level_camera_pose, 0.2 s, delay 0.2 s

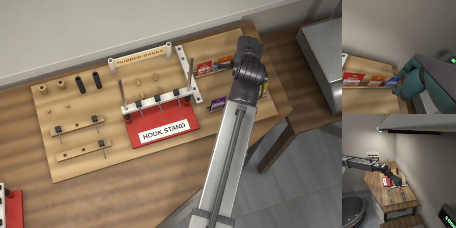R 216 1178 652, 0 98 18, 22 -17 96, 6, tips 15 30 122, 15 65 123, 6 37 86, -9 31 78, -18 32 70. Camera 1324, 1 93 37, 100 -1 0
R554795413500598518522483596006t500500500i500500500m500500500r500500500l500500500

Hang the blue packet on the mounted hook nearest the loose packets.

R558802424508599513500487599006i500499500m500500499r500500499
